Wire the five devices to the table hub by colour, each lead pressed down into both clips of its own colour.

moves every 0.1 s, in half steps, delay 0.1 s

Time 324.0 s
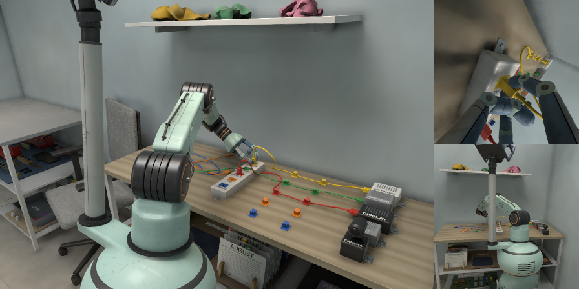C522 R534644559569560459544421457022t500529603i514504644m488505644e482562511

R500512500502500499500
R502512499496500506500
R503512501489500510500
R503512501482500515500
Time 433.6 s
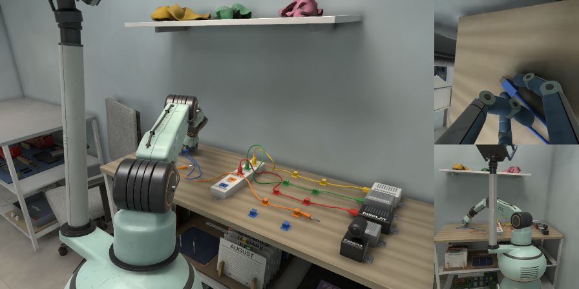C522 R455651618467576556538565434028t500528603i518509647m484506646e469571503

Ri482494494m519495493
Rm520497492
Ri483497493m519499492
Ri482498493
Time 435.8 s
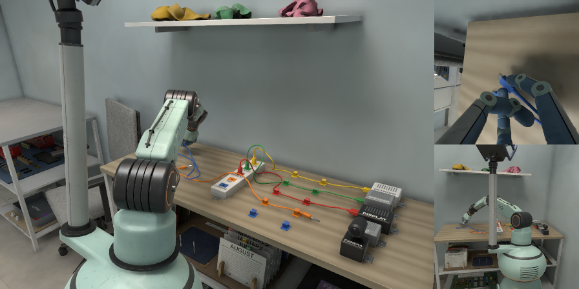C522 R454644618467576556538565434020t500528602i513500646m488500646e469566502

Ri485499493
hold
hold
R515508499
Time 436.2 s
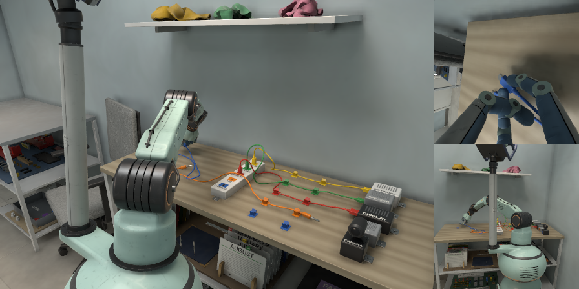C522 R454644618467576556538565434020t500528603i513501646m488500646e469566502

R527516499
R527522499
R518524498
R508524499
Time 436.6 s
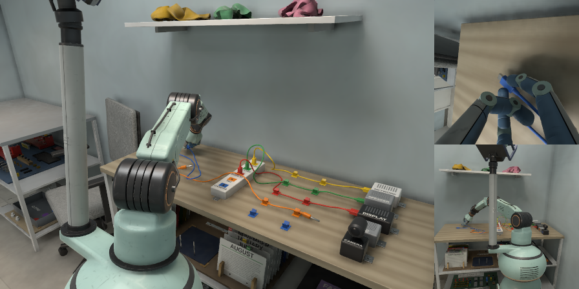C522 R459648618467576556538565434020t500528603i513501646m488500646e471569503

R502522499
R500514500
hold
hold
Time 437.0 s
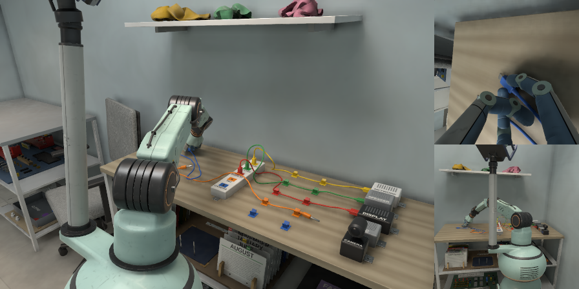C522 R460651618467576556538565434020t500528603i513501646m488500645e471571503

Ri512507500m490506499
Ri510506499
Ri510506498m490506498
Rt500500499i506505500m490508501
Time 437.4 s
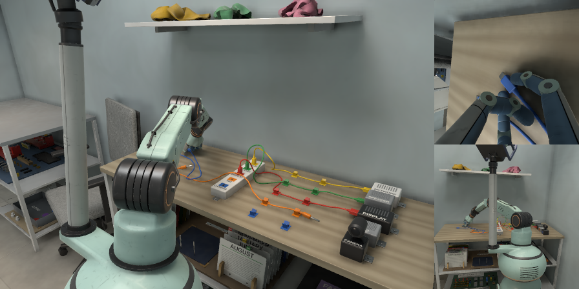C522 R460652618467576556538565434030t500528603i521505645m482504644e472572503

Ri500504501m497506502
Ri497503502m501504503
Ri495503502m504502502
Ri493504502m506503502
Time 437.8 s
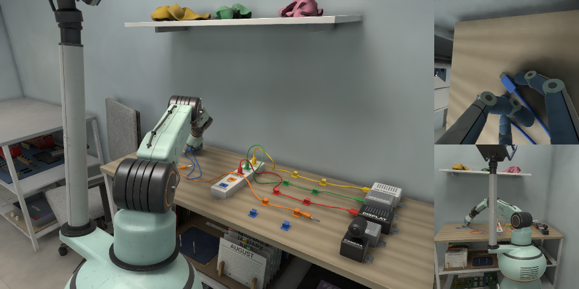C522 R460651618467576556538565434035t500528602i522509646m477509646e472571503

Rt500500501i492506502m507504502
Ri494507502m506505502
Ri498507501
Ri503506500m499505500
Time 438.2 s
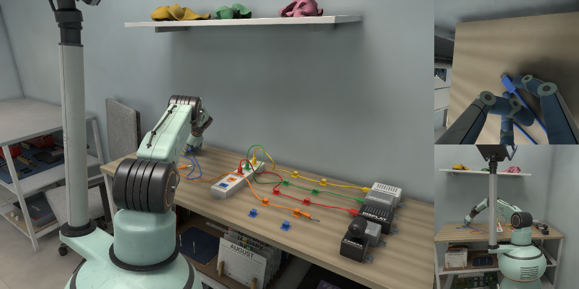C522 R460651618467576556538565434029t500528603i516511648m484511648e472571503

Ri507506498m495504498
R500502500
R500496500499502498500i505499501m495500500
R499496503500516500500i505496502m494497501
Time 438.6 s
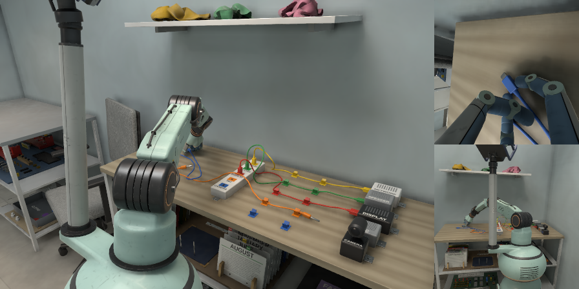C522 R460651618468576556538565434034t500528603i520514645m481513646e471571503

R498498505500526500500i502494502m498497501
R496500506500520500500i499499500m501500500
Ri497501499m503501500
Ri497502499
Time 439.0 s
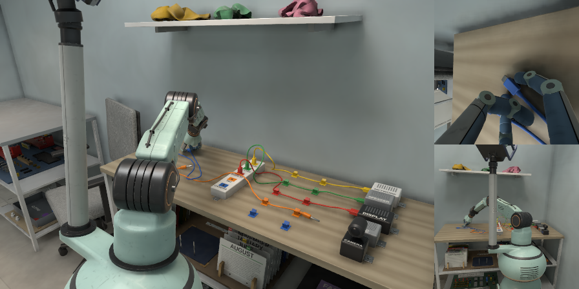C522 R459651619475576560529565429035t500528603i522509647m478511647e469568503

hold
R500502500
R501506502
hold
R501502502i500501500
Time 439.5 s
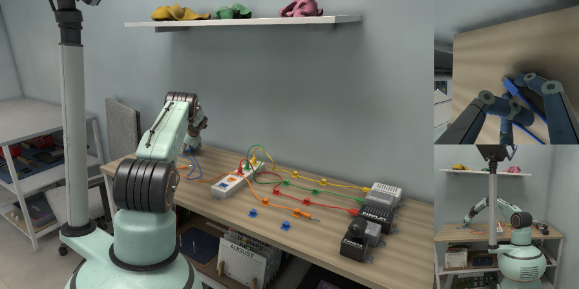C522 R459651619475576560529565429033t500528603i520511646m480511646e469568503

Rm501502501
Ri501502501m501503501
Ri498500502m504501501
Ri486493498m507498500
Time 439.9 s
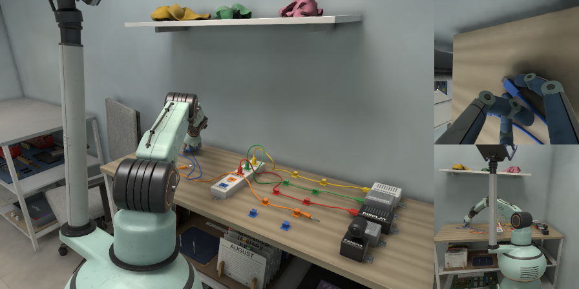C522 R459651619475576560529565429033t500528603i520511647m480511647e469569503

Ri486493498m516492496
Ri484491495m516491495
Ri481491491m518491492
Ri480493490
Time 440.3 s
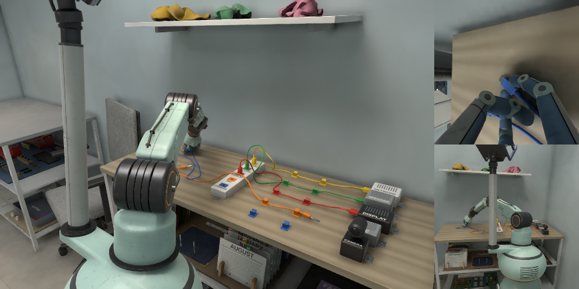C522 R459651619475576560529565429022t500528603i514504648m486505648e469569503

Ri481497491m517497493
Rm518498493
Ri482499492
Rm519498492
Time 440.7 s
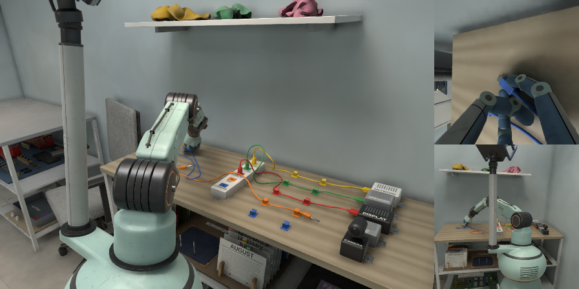C522 R459651619475576560529565429021t500528603i512501647m485503648e469569503

hold
hold
R500486500
R500472500
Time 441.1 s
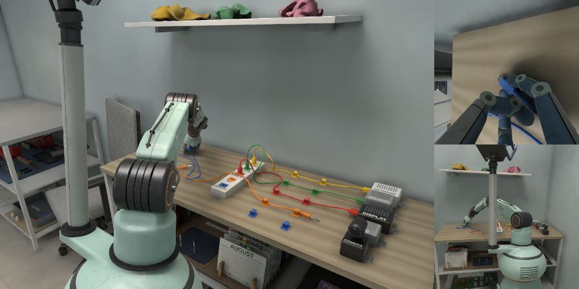C522 R459651619475576560529565429022t500528603i512501647m485504648e469569503

R500464500
R500468500
R500480500
hold
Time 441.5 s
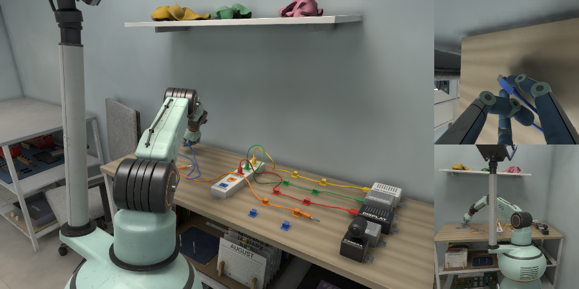C522 R459644619475576560529565430021t500528603i512501647m485504648e469565502

hold
hold
Rt500500499i483496490m518495490
hold
Rm518495490
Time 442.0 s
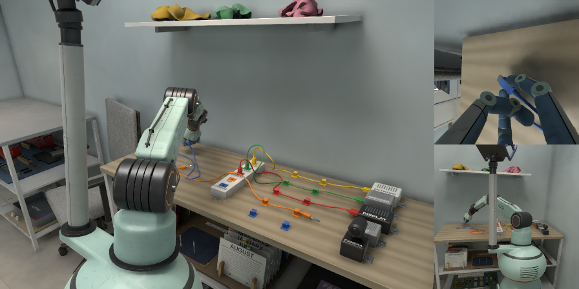C522 R459644619475576560529565429021t500528602i512500646m485503647e469564502

Rt500500501i483500491
hold
Ri483501492
hold
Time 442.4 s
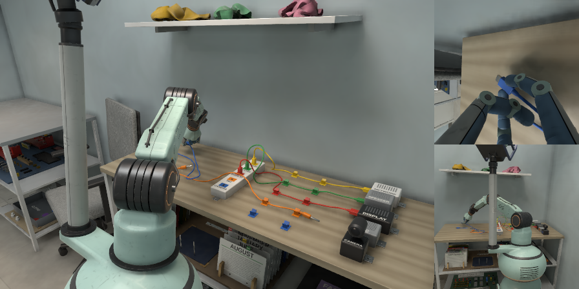C522 R459644619475576560529565429021t500528603i512499645m485502647e469564502

hold
hold
hold
R506474492501504502500
R512450481500510506500
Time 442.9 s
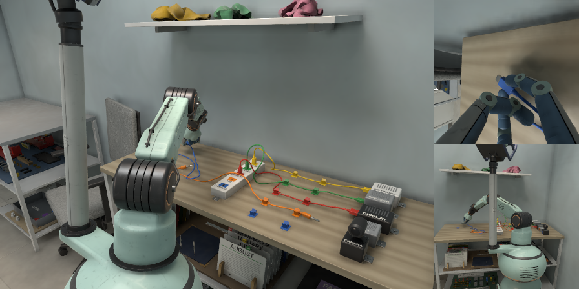C522 R460644619475576560529565429021t500528603i512499645m485502647e469564502

R523442462501526515500
R533450444501540521500
R538454434502550523500
R535460430503552520500
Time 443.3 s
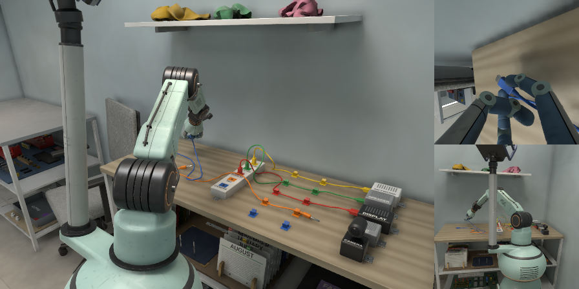C522 R466632610481573566503568427021t500528603i512499645m485502647e471547495

R530466430503554516500
R526472429503554514500
R522476431502554512500
R521480429501556510500
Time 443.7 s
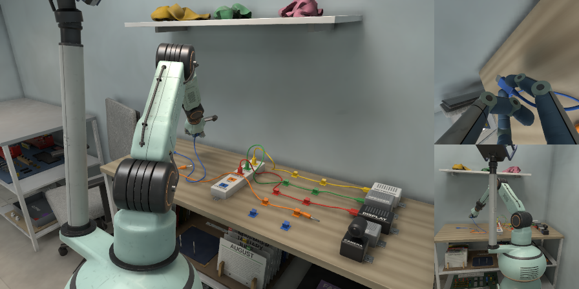C522 R473624595501570572466568435021t500528603i512499645m485502647e470529483

R517484428501554508500
R516484424500556506500
R514484425499558503500
R511486428497558503500
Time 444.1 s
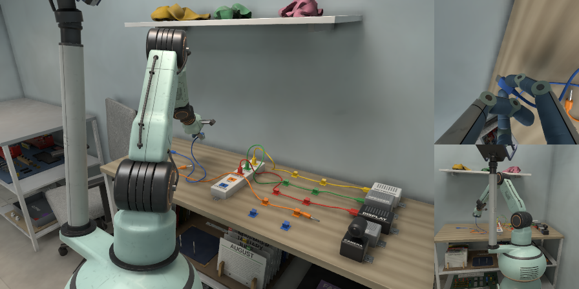C522 R478619578527569567438566456021t500528603i512499645m485502647e466519474

R510486431497558503500
R511486430496558501500
R512488432494558500500
R513488434492558501500
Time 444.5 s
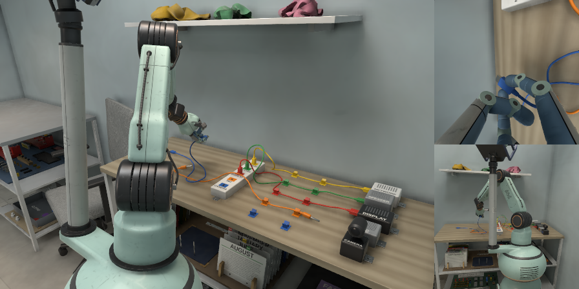C522 R482617562551572548424564485021t500528603i512499645m485502647e462514469

R513488436491558503500
R514490438489558504500
R517494441488556502500
R519496440486556503500
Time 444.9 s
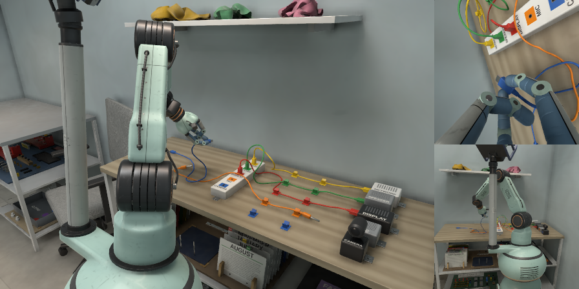C522 R486614546563575517423562514021t500528603i512499645m485502647e459514468

R522498441485556505500
R524500441483556506500
R525502440483556506500
R526502436481554507500
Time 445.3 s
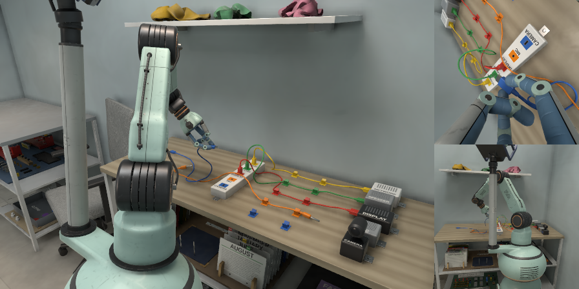C522 R490614530560578482431562537021t500528603i512499645m485502647e461516471

R531502425484540503500
R535502413490526501500
R536504404494512502500
R537508400
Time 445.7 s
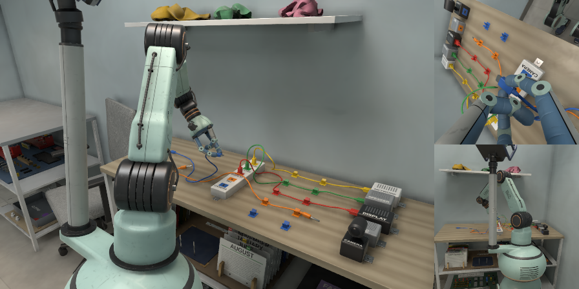C522 R497615512550576460441565548021t500528603i512499645m485502647e466516470

R535516413
R536524428
R538536444
R539546454
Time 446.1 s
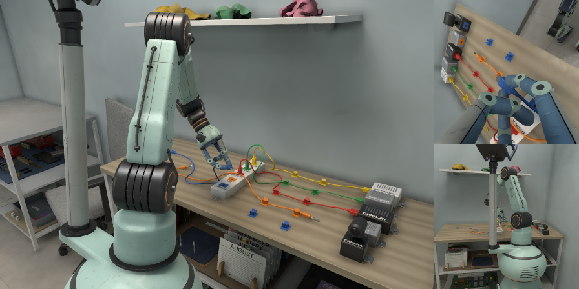C522 R505619493550576459441565548021t500528603i512499645m485502647e470509460

R537554461
R537558466
R533554473
R529546479
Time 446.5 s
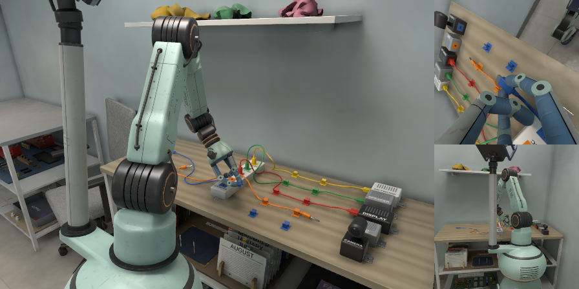C522 R513631485550576459441565548021t500528603i512499645m485502647e474512462

R517526488
R505508496
R500500500
hold
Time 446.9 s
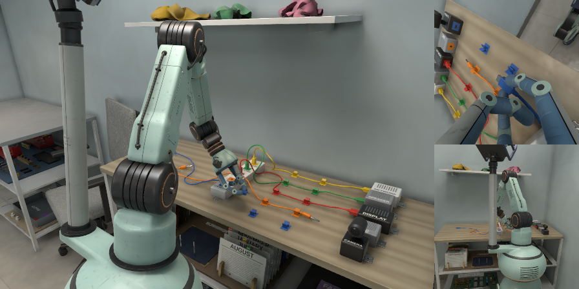C522 R516636483550576459441565548021t500528603i512499645m485502647e477514465

hold
R500500500
R508506493
R525516481499500496500
R540526469496502495500
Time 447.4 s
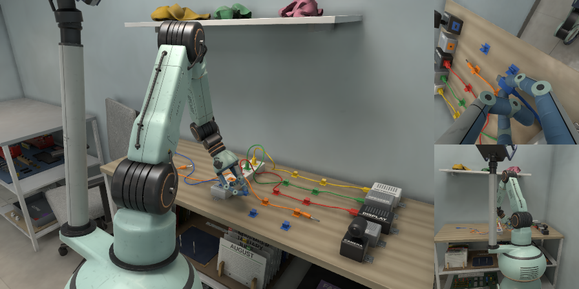C522 R518637482550576459441565548021t500528603i512499645m485502647e477514465

R550534461496502495500
R552534460495502493500
R545530465495502493500
R537530472
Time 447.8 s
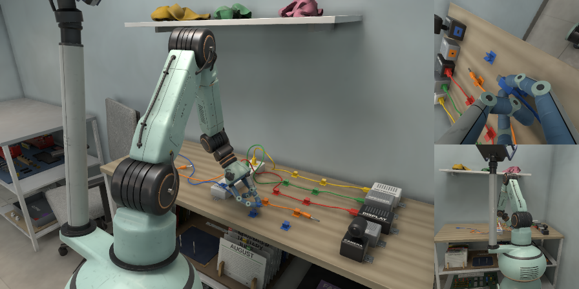C522 R528643474553572455445569547021t500528603i512499645m485502647e483519468

R525530481499500498500
R513528489
R503522497
R496514501
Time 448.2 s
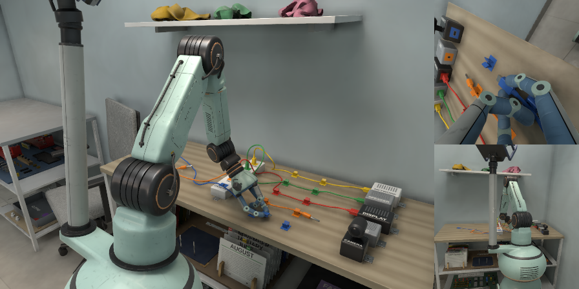C522 R533650470553571454446570546021t500528603i512499645m485502647e489524471

R493510505
R494512506
R494512506
R495510504
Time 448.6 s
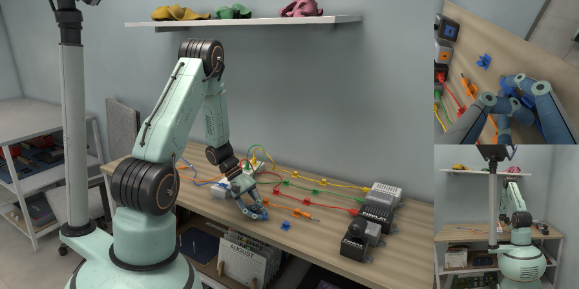C522 R532652471554571455446570546021t500528603i513499645m485501646e489526473

R497506503
hold
R500500500
hold
R505500496497496497500
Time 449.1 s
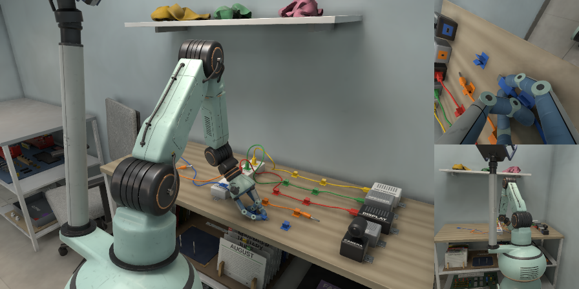C522 R531653472554571455446570547021t500528603i513499645m485501646e489527474

R515498488490490489500
R524494479488490485500
R533486473t500499502
R541478466t500494507
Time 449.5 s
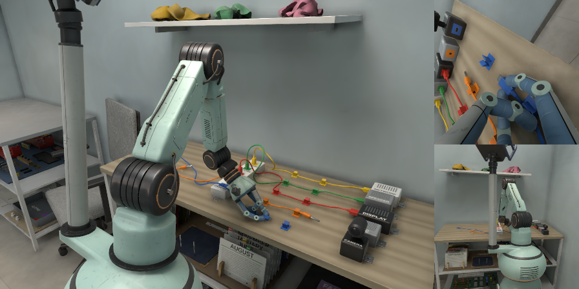C522 R534652470560565454448576540023t500531595i513499645m485501646e489528476

R543478466t500495501
R543480466497500499500t500499499
R549486464t500502499
R556492459
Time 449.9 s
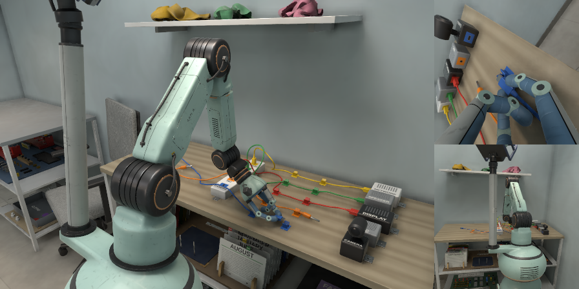C522 R543648462561564454449577539019t500525601i513499645m485501646e493525470

R555494457
R547500464
R532512476
R518520485
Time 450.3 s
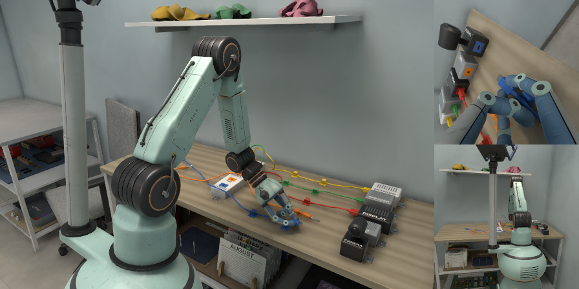C522 R555647454561564453449577539021t500528601i513499645m485501646e500524464

R507520495
R499516503
R493514505
R491512505
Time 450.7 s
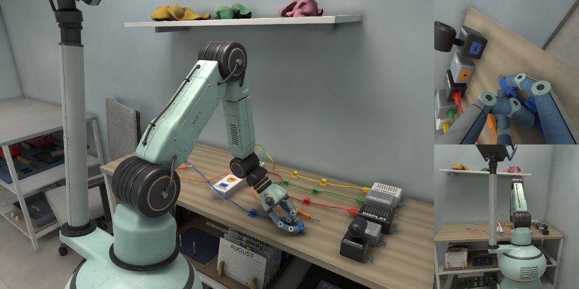C522 R557651452561564453449577538021t500527601i513499645m485501646e503528466

R491512505
R495510504
hold
Rt500499497
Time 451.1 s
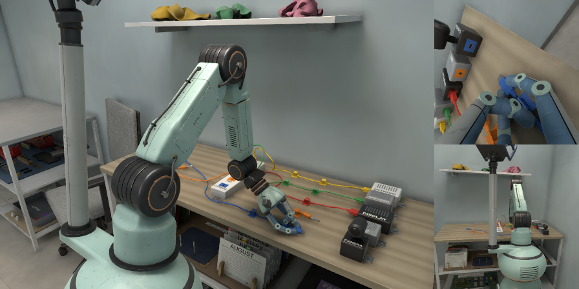C522 R555653453561564453449577538021t500528600i513499645m485500646e503529468

R500502500t500498495
Rt500498494m518499492
R502500499t500500501
R512498492t500502505
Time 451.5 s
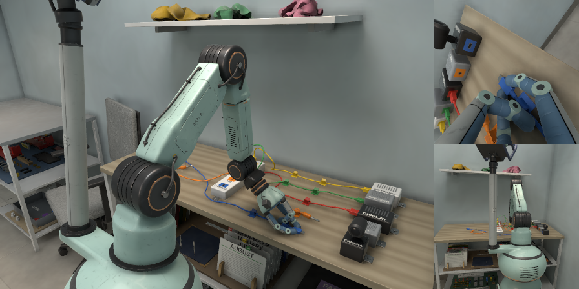C522 R555653453561564453449577539020t500526595i513499645m485500646e503530468

R525496481502500499500
R538490470504498501500
R550484461504498501500t500497504
R558484454t500493504
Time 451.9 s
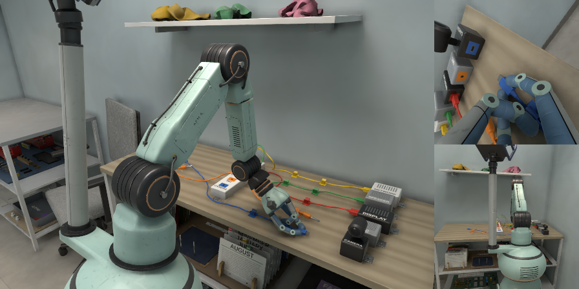C522 R560652450562564455449577539022t500529596i513499645m485501646e505528464

R555488457502500499500t500498503
R548490462504500499500t500502503
R540490469
R524494483t500503501
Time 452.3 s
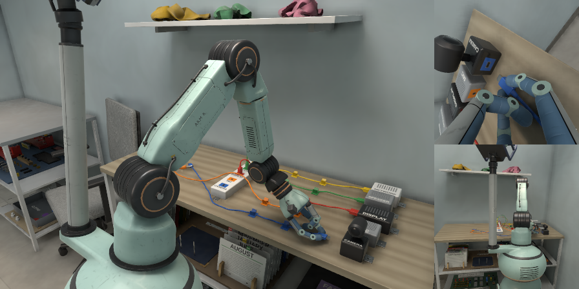C522 R572650441562566456449575541020t500526602i513500645m485501646e511526456

hold
R500500500
hold
hold
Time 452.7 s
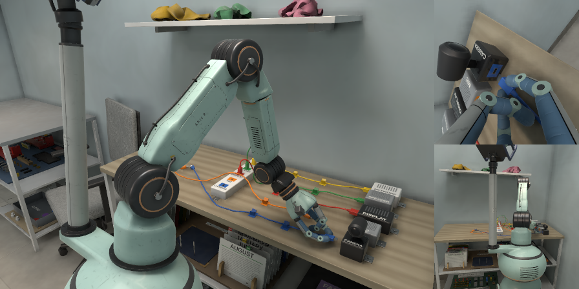C522 R575649439562566457449575542021t500529603i513500645m485501646e512526454

R501498497504500505500
R505496496508500510500
R506496494510500511500
R506496494510500511500
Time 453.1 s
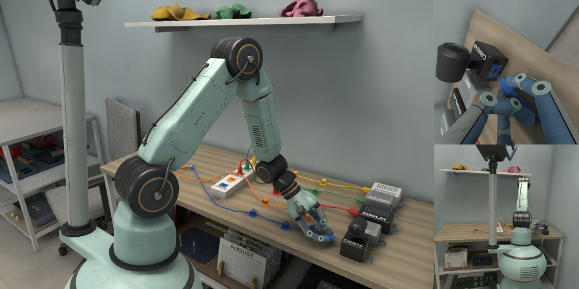C522 R575648438559569459446572544022t500529602i513500645m485501646e511524452

R507496495
R509500495
R510502492
R510500492
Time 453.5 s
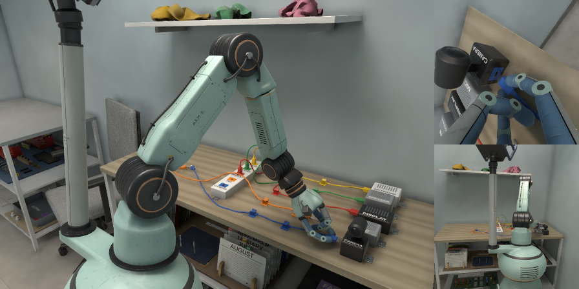C522 R576648437556574462443567547022t500529602i513500645m485501646e511522449

R508498493
R508500493
hold
hold
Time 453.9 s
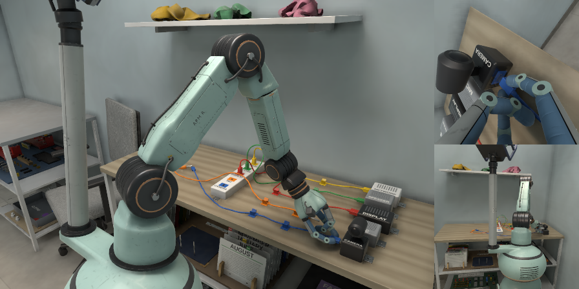C522 R578648436556574462443567547022t500529603i513501646m485502646e512522448

hold
R503500497504500499500
R503500497507500495500
R502500495
